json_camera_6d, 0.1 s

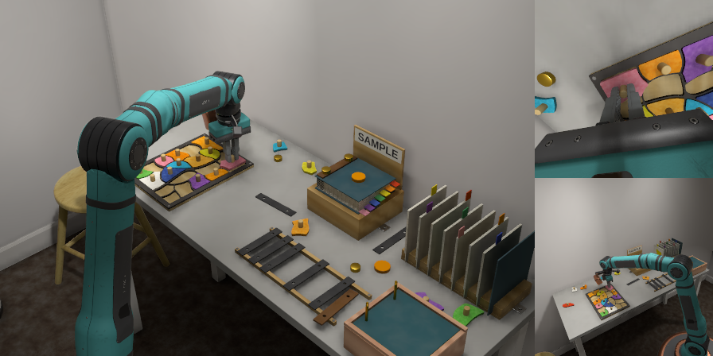R -102 -62 2108, 4 81 58, -85 33 -41, 13. Base. Camera 1212, -4 -81 -58
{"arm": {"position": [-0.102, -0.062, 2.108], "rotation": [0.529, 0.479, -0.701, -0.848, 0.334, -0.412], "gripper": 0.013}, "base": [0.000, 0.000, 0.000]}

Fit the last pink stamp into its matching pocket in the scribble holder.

{"arm": {"position": [-0.102, -0.057, 2.111], "rotation": [0.529, 0.479, -0.701, -0.848, 0.334, -0.411], "gripper": 0.000}, "base": [0.000, 0.000, 0.000]}
